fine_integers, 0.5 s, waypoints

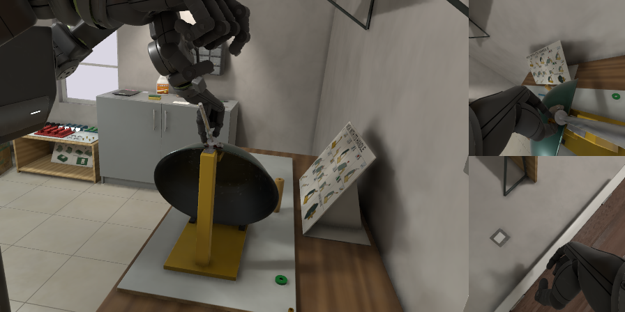R 601 -283 508, 64 0 -77, 77 0 64, 10, tips 14 23 90, 14 56 92, 5 36 62, -9 34 55, -18 33 50. L 510 98 317, 0 0 -100, -59 -81 0, 5, tips 12 -27 105, 13 -52 106, 5 -37 62, -9 -34 55, -18 -34 49. Base. Camera 661 -631 538, -12 94 -33, 99 15 8
60107,-28323,50786,18231,18185,6584,1009,1420,2344,9021,1427,5610,9208,524,3616,6185,-860,3404,5541,-1770,3253,5002,51033,9757,31745,29849,-9753,-42,477,1235,-2674,10457,1289,-5169,10562,539,-3652,6231,-851,-3359,5548,-1831,-3358,4921,0,0,0

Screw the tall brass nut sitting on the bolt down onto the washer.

60130,-28252,50790,18225,18189,6563,1005,1426,2350,9021,1420,5596,9208,523,3614,6117,-867,3411,5495,-1813,3265,4933,51111,9795,31688,29845,-9764,-45,0,1335,-3736,10155,1455,-3991,10276,539,-3653,6031,-848,-3353,5361,-1764,-3272,4858,2,-1,-1
